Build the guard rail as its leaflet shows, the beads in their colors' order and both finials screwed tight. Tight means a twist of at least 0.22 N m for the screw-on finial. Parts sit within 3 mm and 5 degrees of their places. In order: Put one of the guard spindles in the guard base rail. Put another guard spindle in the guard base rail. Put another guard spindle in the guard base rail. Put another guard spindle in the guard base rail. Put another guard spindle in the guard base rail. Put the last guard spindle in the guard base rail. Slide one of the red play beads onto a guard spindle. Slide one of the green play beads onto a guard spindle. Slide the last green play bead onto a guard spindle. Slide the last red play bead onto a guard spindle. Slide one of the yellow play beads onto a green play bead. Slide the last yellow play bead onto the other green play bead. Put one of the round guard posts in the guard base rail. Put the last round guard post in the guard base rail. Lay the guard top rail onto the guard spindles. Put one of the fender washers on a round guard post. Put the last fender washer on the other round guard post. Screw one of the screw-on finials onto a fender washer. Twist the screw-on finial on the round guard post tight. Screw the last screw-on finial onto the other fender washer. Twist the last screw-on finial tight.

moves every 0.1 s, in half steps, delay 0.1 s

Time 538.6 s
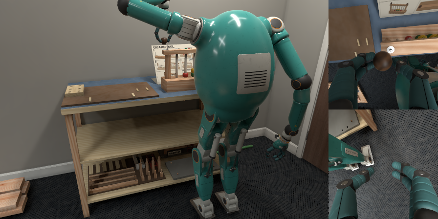C522 R671708556478595524598521507039t500471645i512528647m488528647e677579534 L503529617499600501597501524034t500526645i512474646m488475646e455482562

L521506503499472498500
L504514501
L498512501499498498500
hold
hold
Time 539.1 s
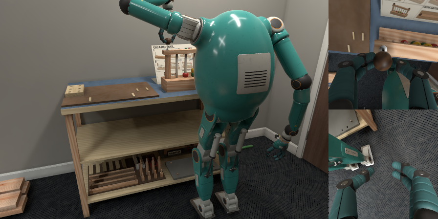C522 R671708556478595524598521507039t500471645i512528647m488528647e677579534 L506531617501600500593499536034t500526645i512474646m488475646e455483563

L500500500
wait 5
L501502502
L499506502
L499510504
L499510504
L499510504
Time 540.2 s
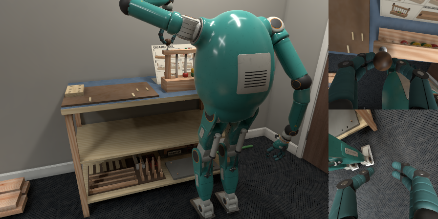C522 R671708556478595524598521507039t500471645i512528647m488528647e677579534 L506533618501600500593499536034t500526645i512474646m488475646e455483564

L499510504
L499510504
L500510506
L499512504
L499512502
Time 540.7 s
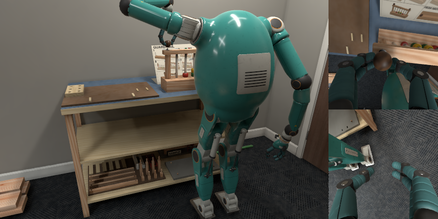C522 R671708556478595524598521507039t500471645i512528647m488528647e677579534 L506535619501600500593499536034t500526645i512474646m488475646e455485565

L500510500
L500510500
L500512500
L500510500
hold
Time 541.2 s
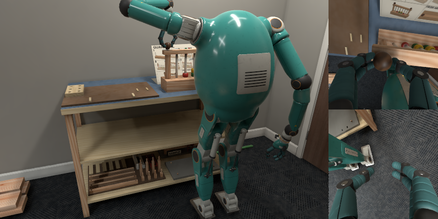C522 R671708556478595524598521507039t500471645i512528647m488528647e677579534 L505538619500600501593499536034t500526645i512474646m488475646e454485565

hold
L500504500500548500500
L500504500500596500500
L500504500500616500500e496510501
L500504500500618500500
L500504500500620500500
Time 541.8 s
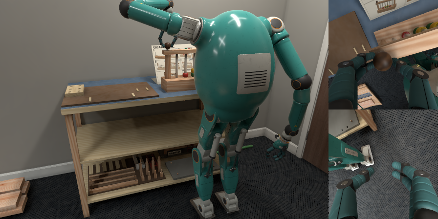C522 R671708556478595524598521507039t500471645i512528647m488528647e677579534 L505538619500600501596500470034t500526645i512474646m488476646e454487565

L500504500500620500500
L501504502500618500500e499508502
L501504502500618500500
L501504502500618500500
L501504502500620500500
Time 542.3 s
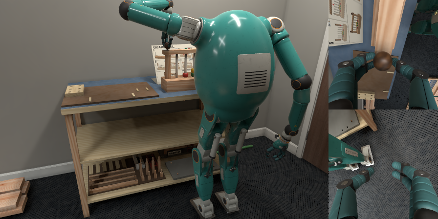C522 R671708556478595524598521507039t500471645i512528647m488528647e677579534 L505538619500600501507501400034t500526645i512474646m488476646e453490566

L502504501500620500500
L502504501500618500500e499510504
L502504501500618500500
L502504501500620500500
L504504501500620500500
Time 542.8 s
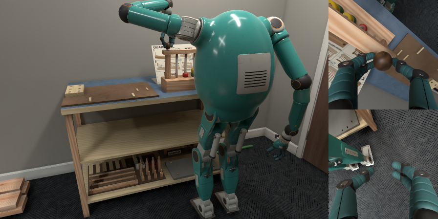C522 R671708556478595524598521507039t500471645i512528647m488528647e677579534 L505538620501600501421501439034t500526645i512475646m488476646e453494567

L504504501500618500500
L504504501500618500500e500512508
L504504501500620500500
L504504499500620500500
L504504499500618500500
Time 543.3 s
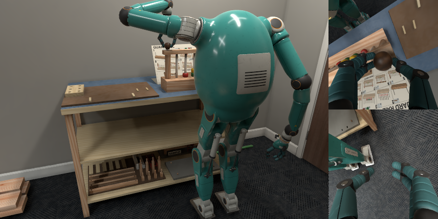C522 R671708556478595524598521507039t500471645i512528647m488528647e677579534 L505538620501600501410500543034t500526645i512475646m488476646e453498569

L504504499500618500500i500510497m500508498e500512506
L504504499500618500500
L502504499500620500500e501500502
L502504499500620500500e499496498
L501504498500618500500
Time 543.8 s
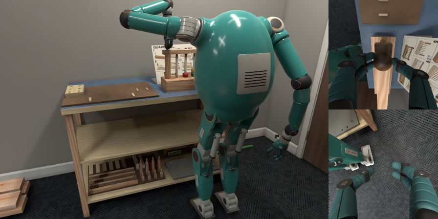C522 R671708556478595524598521507039t500471645i512528647m488528647e677579534 L505538620500600500507500600034t500526645i512475646m488476646e453499570

L501504498500610500500t500490498i500508498m500506499
L502504499500576500500t500497500i500503500m500502500
L500504500500534500500t500501500i500499500m500499500
L500504500t500502500i500498500m500498500
Lt500502500i500498500m500498500
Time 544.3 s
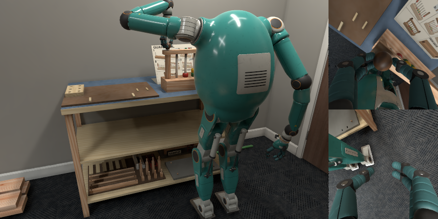C522 R671708556478595524598521507039t500471645i512528647m488528647e677579534 L506539620500600500559500581037t500528645i512473646m488475646e453502571

Lm500498500
hold
L500500500500492500500t500501500
L500500500500452500500m500498500
L500500500500408500500t500501500i500499500e500482492
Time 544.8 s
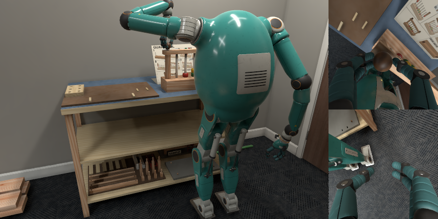C522 R671708556478595524598521507039t500471645i512528647m488528647e677579534 L505539620500600500547500588040t500529646i512472646m488472646e453501571

L500498500500386500500t500501500
L500498500500382500500
L500500500500380500500
L500500500498382501500
L500500500498382501500e503480495
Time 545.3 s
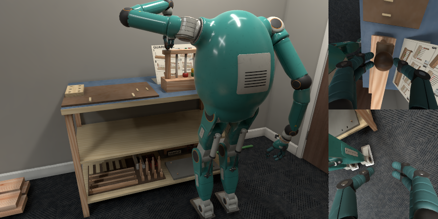C522 R671708556478595524598521507039t500471645i512528647m488528647e677579534 L506539620500600500444500583042t500530646i512471646m488471646e453497569

L500500500501382502500
L500500500501380502500
L500500500500380500500
L500500500500380500500
L500500500500382500500
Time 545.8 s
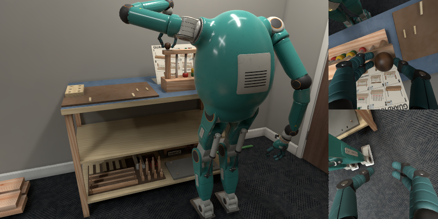C522 R671708556478595524598521507039t500471645i512528647m488528647e677579534 L505538620500600500401500486042t500531646i512471646m488471646e453493568

L500500500500382500500e502482491
L500498500500382500500
L500498500500382500500
L500502500500380500500
L500500500500382500500
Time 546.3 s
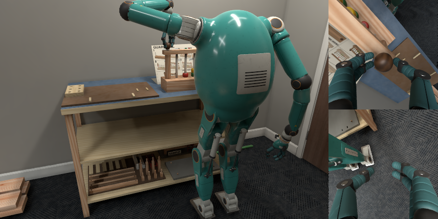C522 R671708556478595524598521507039t500471645i512528647m488528647e677579534 L505538620500600500479500402042t500530646i512471646m488471646e454490567

L500498500500382500500
L500498500500382500500e502482491
L499500498500380500500
L499500498500380500500
L498500501500382500500
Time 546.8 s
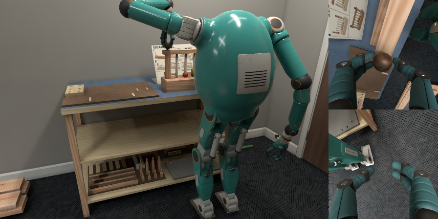C522 R671708556478595524598521507039t500471645i512528647m488528647e677579534 L505538619501600500578499437042t500530646i512471646m488471646e454486565

L498500501500382500500
L500500500500382500500
L502500499501382502500e505482497
L500500500499390502500t500496500i500504500m500504500
L500498500500426500500t500495500
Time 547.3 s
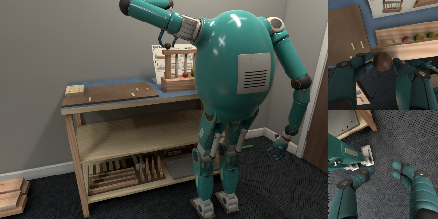C522 R671708556478595524598521507039t500471645i512528647m488528647e677579534 L505538619500600500596500529041t500530646i512472646m488472646e455483564

L500500500500466500500t500495500i500504500m500505500
Lt500499500i500499500m500504500
Li500499500m500505500
Lt500495499i500503500m500502500
Lt500490497i500507498m500505498
L500500500500508500500t500489497i500508498m500506498
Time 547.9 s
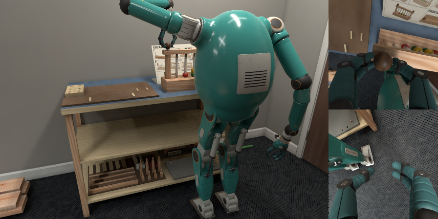C522 R671708556478595524598521507039t500471645i512528647m488528647e677579534 L505538619500600500590500543035t500527646i512474647m488475647e455483564

L500500500500548500500
L500500500500594500500t500489497m500507498
L500500500500614500500
L500500500500618500500t500489497i500508498
L501500502500618500500t500487496i500509498m500509498e499506502
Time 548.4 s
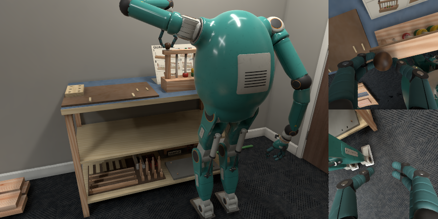C522 R671708556478595524598521507039t500471645i512528647m488528647e677579534 L505538619500600500597500476034t500526645i512474646m488476646e454486565

L501500502500618500500t500486496i500510498
L501500502500618500500
L501500502498620501500
L502500501498620501500m500510497
L502500501500618500500e499508504
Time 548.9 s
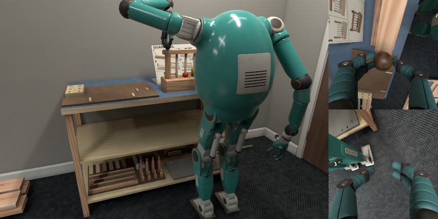C522 R671708556478595524598521507039t500471645i512528647m488528647e677579534 L505538619499600500512500401034t500526645i512474646m488476646e454488566

L502500501499620498500
L502500501500620500500
L504500501500618500500
L504500499500618500500e499508504
L504500499498620501500
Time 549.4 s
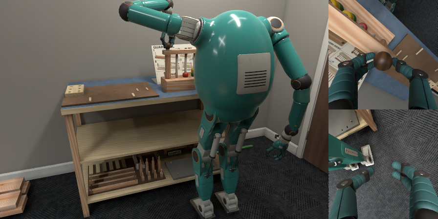C522 R671708556478595524598521507039t500471645i512528647m488528647e677579534 L505538620500600501423500436034t500526646i512475646m488476646e453491567

L504500499498620501500
L504500499500620500500
L503500497500618500500e501508504
L503500497500618500500
L501500498498620501500
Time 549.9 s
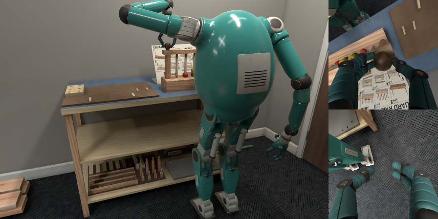C522 R671708557478595524598521507039t500471645i512528647m488528647e677579534 L505538620500600501408499540034t500526646i512475646m488476646e453494568

L501500498498618501500
L501500498500618500500e499512504
L501500498500618500500
L501500498500618500500
L499500498500620500500e499514504
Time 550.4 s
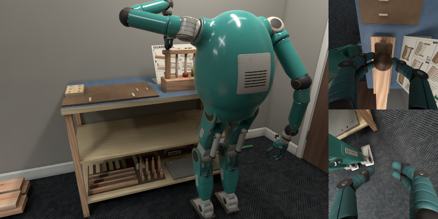C522 R671708556478595524598521507039t500471645i512528647m488528647e677579534 L505538620500600501494499600034t500526646i512475646m488476646e452499570

L499500498500612500500t500489497i500507498m500507498
L499500498500574500500t500496499i500503499m500502499
L499500498500532500500t500501500i500499500m500499500
L500500500500508500500t500502500i500498500m500498500
L500500500500502500500t500503500i500497500m500497500
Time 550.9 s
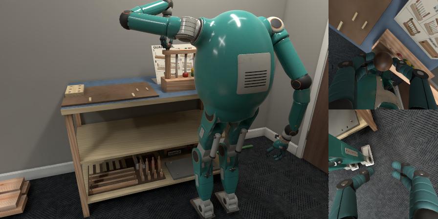C522 R671708556478595524598521507039t500471645i512528647m488528647e677579534 L505538619501600501558499581036t500528646i512474646m488475646e452501570

Li500497500m500497500
Li500498500
L500500500500492500500
L500500500500450500500m500499500
L500500500500406500500
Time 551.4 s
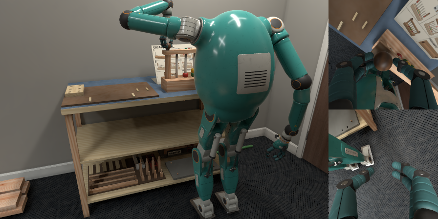C522 R671708556478595524598521507039t500471645i512528647m488528647e677579534 L505538619501600501537499593042t500530646i512471646m488472646e452500570

L500498500498386501500m500499500e503478495
L500500500498382501500
L500500500500382500500
L500500500500382500500
L500498500500380500500
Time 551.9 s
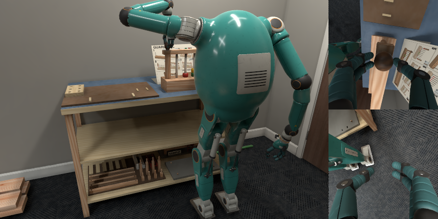C522 R671708556478595524598521507039t500471645i512528647m488528647e677579534 L505538619500600500443500582042t500530646i512471646m488471646e453496569

L500500500499380498500e502482491
L500500500499382498500
L500498500498380501500
L500500500498380501500
L500500500500382500500
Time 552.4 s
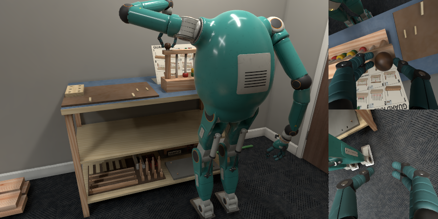C522 R671708556478595524598521507039t500471645i512528647m488528647e677579534 L505538620501600500401501485042t500530646i512471646m488471646e453493567

L500500500500382500500e502484493
L500498500500382500500
L500498500500382500500
L500500500500382500500
L500500500500380500500
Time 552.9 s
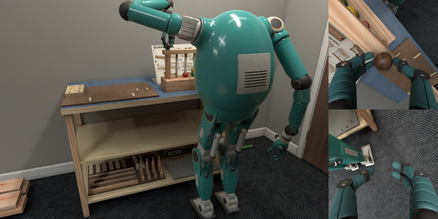C522 R671708556478595524598521507039t500471645i512528647m488528647e677579534 L505538620500600501468501405042t500530646i512471646m488471646e454489566

L500500500499380498500e502484493
L500500500499380498500
L499498498500380500500
L499498498500382500500
L500500500500382500500
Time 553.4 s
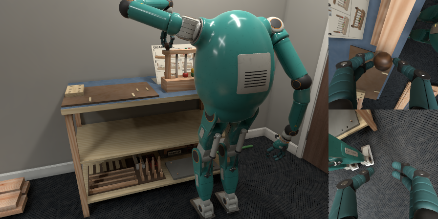C522 R671708556478595524598521507039t500471645i512528647m488528647e677579534 L505538619501600501571500430042t500530646i512471646m488471646e454486565

L500500500498382501500e503486495
L500500500498382501500
L501498502500382500500
L500500500500390500500t500495499i500504500m500503500
L500500500500426500500t500494499i500505500m500504500
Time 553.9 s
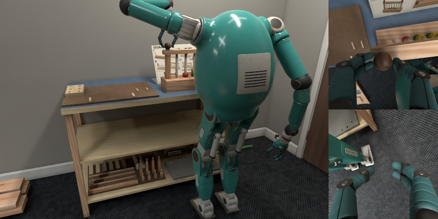C522 R671708556478595524598521507039t500471645i512528647m488528647e677579534 L505538619500600500595499530041t500530646i512471646m488472646e455483564

L500500500500468500500
L500500500500490500500t500501500i500501500m500504500
Lt500501500i500499500m500504500
Lt500498500i500502500m500501500
Lt500492498i500506499m500503499
L500500500500508500500t500491498m500503499
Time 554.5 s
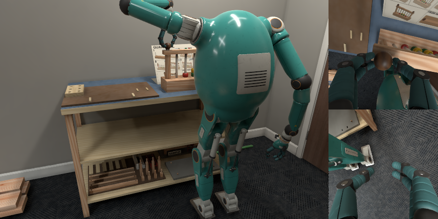C522 R671708556478595524598521507039t500471645i512528647m488528647e677579534 L505538619500600501590499544037t500528645i512474647m488475647e455483564

L500500500500550500500t500493498
L500500500500594500500t500492498i500506498m500504499e498502499
L500500500500614500500t500491498i500507498m500506499
L500500500502618499500t500490497i500508498
L500500500502620499500t500490497m500507498
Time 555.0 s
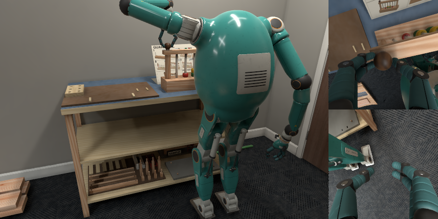C522 R671708556478595524598521507039t500471645i512528647m488528647e677579534 L505538619500600500597500477034t500526645i512474647m488475646e454485564

L500500500500620500500t500489497i500510498m500508498
L501500502500620500500t500488496i500510497m500509497e499508504
L501500502500618500500
L502500501502618499500
L502500501500620500500m500508498
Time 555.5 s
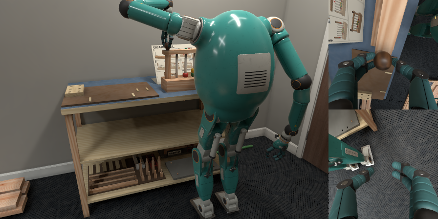C522 R671708556478595524598521507039t500471645i512528647m488528647e677579534 L505538619501600501523500403034t500526645i512475646m488476646e454488565

L502500501500620500500
L502500501500618500500e499504502
L502500499502618499500
L502500499502620499500
L504500499500620500500
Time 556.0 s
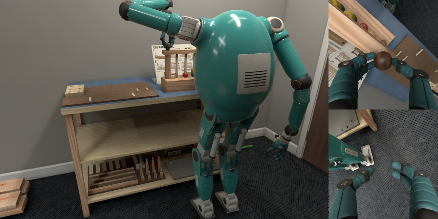C522 R671708556478595524598521507039t500471645i512528647m488528647e677579534 L505538619501600501423501436033t500526645i512475646m488476646e453491566

L504500499500618500500
L504500499500620500500
L504500499500620500500e500510506
L502500499500620500500
L501500498500618500500
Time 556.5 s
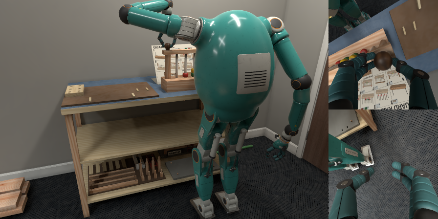C522 R671708556478595524598521507039t500471645i512528647m488528647e677579534 L505538620501600500408500540034t500526645i512475646m488476646e453495568

L501500498500618500500
L501500498500620500500e499510504
L501500498500620500500
L501500498500620500500
L501500498500620500500
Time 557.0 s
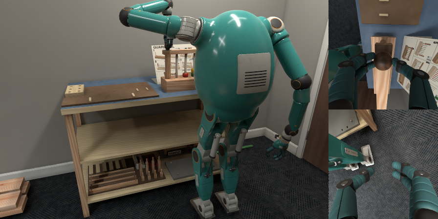C522 R671708556478595524598521507039t500471645i512528647m488528647e677579534 L505538620501600500495500600034t500526645i512475646m488476646e453499570

L499500498502610499500t500490498i500506499m500506499
L499500498502574499500t500497500i500502500m500502500e500504500
L500500500501532502500t500501500i500499500m500499500
L500500500500510500500t500502500i500498500m500498500
L500500500500502500500t500502500i500498500m500498500
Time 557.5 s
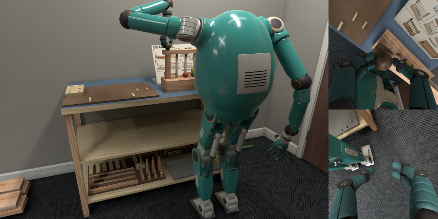C522 R671708556478595524598521507039t500471645i512528647m488528647e677579534 L505538620500600501559499581037t500528645i512474646m488475646e452500570

hold
Lm500499500
L500500500500492500500
L500500500500452500500i500499500m500498500
L500500500500406500500m500498500
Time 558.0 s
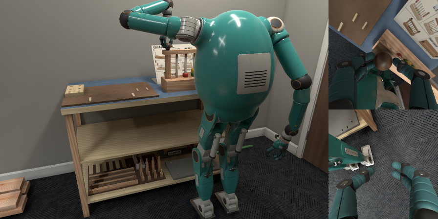C522 R671708556478595524598521507039t500471645i512528647m488528647e677579534 L505538620500600501553499585039t500529646i512473646m488474646e452500570

L500500500499386498500m500498500
L500500500499382498500i500499500
L500500500498380501500e500482494
L500500500498380501500
L500498500500382500500
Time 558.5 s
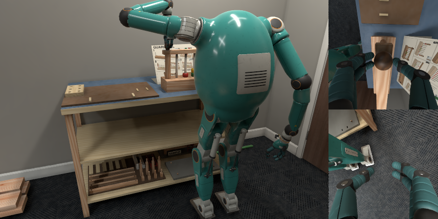C522 R671708556478595524598521507039t500471645i512528647m488528647e677579534 L505538619500600500452500588041t500530646i512472646m488472646e453496569

L499500498500382500500
L500500500500382500500e499482490
L500500500499382498500
L502500499499380498500
L500500500500380500500
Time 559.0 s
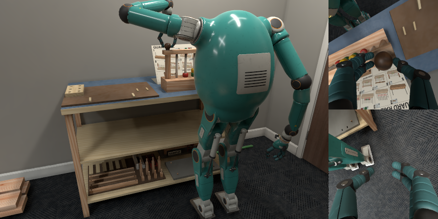C522 R671708556478595524598521507039t500471645i512528647m488528647e677579534 L505538619501600501400501497041t500530646i512472646m488472646e453492567

L500500500500380500500
L500500500500382500500e502484493
L500500500499382498500
L500498500499382498500
L500500500500382500500
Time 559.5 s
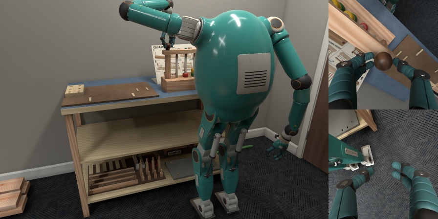C522 R671708556478595524598521507039t500471645i512528647m488528647e677579534 L505538619501600501459501409041t500530646i512472646m488472646e453489566

L500500500500382500500
L500500500500380500500e503484495
L500500500499380498500m500499500
L502500499499382498500t500501500
L500500500500382500500
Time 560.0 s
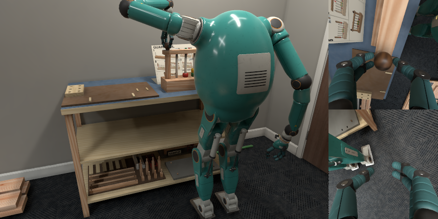C522 R671708556478595524598521507039t500471645i512528647m488528647e677579534 L505538619501600501563500423041t500530646i512472646m488471646e454486565

L500500500500382500500
L500500500500380500500i500499500e503486495
L500500500500380500500
L500500500499388498500t500496500i500504500m500504500
L500500500499428498500t500495500m500505500
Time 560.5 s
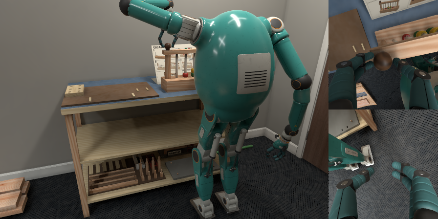C522 R671708556478595524598521507039t500471645i512528647m488528647e677579534 L505538619500600501598500521043t500531646i512471646m488471646e455483564

L500500500500468500500t500495500
L500500500t500498500i500499500m500505500
Li500501500m500500501
Lt500494498i500504499m500503499
Lt500489497i500509498m500507498
L500500500500508500500i500508498
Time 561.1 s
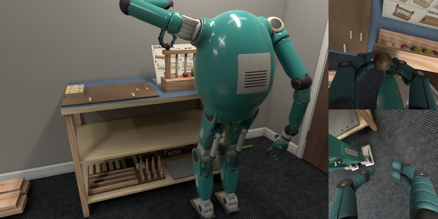C522 R671708556478595524598521507039t500471645i512528647m488528647e677579534 L505538619500600501590499544035t500527646i512474646m488475647e455483564

L500500500500548500500
L500500500500592500500e501504502
L500500500500614500500i500508498
L500500500501620502500t500490497m500507498
L500500500501618502500t500489497i500509498m500508498
